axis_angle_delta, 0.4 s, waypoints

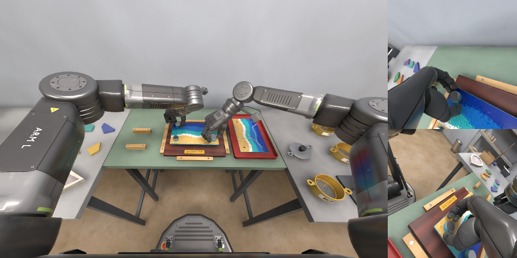R 445 -89 70, 0 1 -100, -35 94 1, 31, tips 15 24 124, 24 70 125, 6 70 125, -10 40 66, -21 39 59. L 533 78 70, 0 0 -100, -60 -80 0, 31, tips 15 -24 124, 24 -70 125, 7 -70 125, -10 -40 66, -21 -39 60. Base. Head 0 46. Camera 92 -1 525, 66 0 -75, 0 -100 0

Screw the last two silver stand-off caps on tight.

right position: 0.1 0.0 -0.1; rotation: -0.98 0.16 0.07 0.4; gripper: 1.9; thumb: 0.0 0.7 0.0; index: 0.0 -0.8 0.0; middle: 0.0 -0.7 0.0; ring: 0.0 0.0 0.0; little: 0.0 0.0 0.0
left position: 0.1 0.0 -0.1; rotation: 0.12 0.20 -0.97 0.6; gripper: 2.0; thumb: 0.0 -0.6 0.0; index: 0.0 0.7 0.0; middle: 0.0 0.7 0.0; ring: 0.0 0.0 0.0; little: 0.0 0.0 0.0
base: 0.0 0.0 0.0
